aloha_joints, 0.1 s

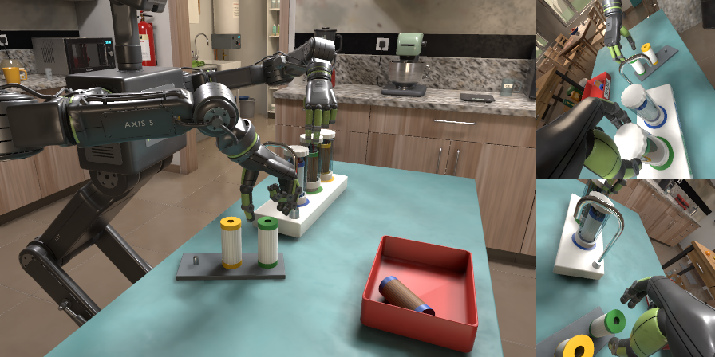R joints 115 68 -109 98 113 -59 -23, 491 -299 123, -1 0 -100, 67 74 -1, 53, tips 15 13 124, 24 81 125, 6 81 125, -10 40 66, -22 39 59. L joints 100 30 -81 85 110 -70 -19, 504 30 181, -1 0 -100, -25 97 1, 50, tips 14 -14 124, 24 -80 125, 7 -80 125, -10 -40 60, -21 -40 55. Torso joints 342. Base. Camera 684 -932 432, -27 90 -35, 96 29 1
[1.746, 0.527, -1.420, 1.488, 1.922, -1.214, -0.338, 0.52, 0.014, -0.014, 0.124, 0.024, -0.080, 0.125, 0.007, -0.080, 0.125, -0.010, -0.040, 0.060, -0.021, -0.040, 0.055, 2.005, 1.193, -1.899, 1.713, 1.974, -1.029, -0.401, 0.55, 0.015, 0.013, 0.124, 0.024, 0.081, 0.125, 0.006, 0.081, 0.125, -0.010, 0.040, 0.066, -0.022, 0.039, 0.059, 0.342, 0.000, 0.000, 0.000]

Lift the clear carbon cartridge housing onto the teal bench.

[1.847, 0.574, -1.530, 1.668, 1.692, -1.107, 0.235, 0.37, 0.017, -0.035, 0.121, 0.023, -0.068, 0.123, 0.006, -0.067, 0.122, -0.010, -0.041, 0.057, -0.021, -0.040, 0.053, 2.006, 1.194, -1.899, 1.714, 1.973, -1.030, -0.400, 0.56, 0.015, 0.012, 0.124, 0.024, 0.081, 0.125, 0.006, 0.081, 0.125, -0.010, 0.040, 0.066, -0.021, 0.039, 0.058, 0.342, 0.000, 0.000, 0.000]
